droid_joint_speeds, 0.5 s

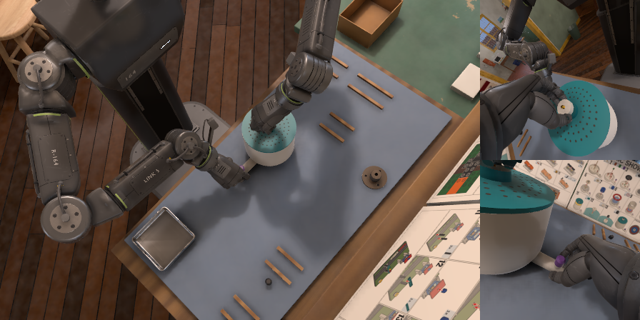R joints 76 40 -103 127 26 -66 110, 441 -29 879, 0 35 -94, 100 -1 0, 9, tips 14 24 104, 14 54 105, 6 37 53, -9 36 47, -18 35 42. L joints 100 41 -101 100 129 -67 -69, 443 77 1003, 1 1 -100, 47 88 1, 21, tips 13 -19 104, 21 -54 105, 6 -53 105, -8 -34 50, -18 -33 45. Torso joints 714. Base. Camera 775 -229 1904, -33 20 -92, 72 69 -11

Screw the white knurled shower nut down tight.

[0.00, 0.00, 0.00, 0.00, 0.00, 0.00, 0.00, 1.00, 0.000, 0.000, 0.000, 0.000, 0.000, 0.000, 0.000, 0.000, 0.000, 0.000, 0.000, 0.000, 0.000, 0.000, 0.000, 0.19, -0.23, -0.29, -0.19, 0.25, -0.24, -0.64, 0.92, 0.000, 0.000, 0.000, 0.000, 0.000, 0.000, 0.000, 0.000, 0.000, -0.001, -0.001, -0.002, 0.000, -0.002, -0.002, 0.000, 0.000, 0.000, 0.000]
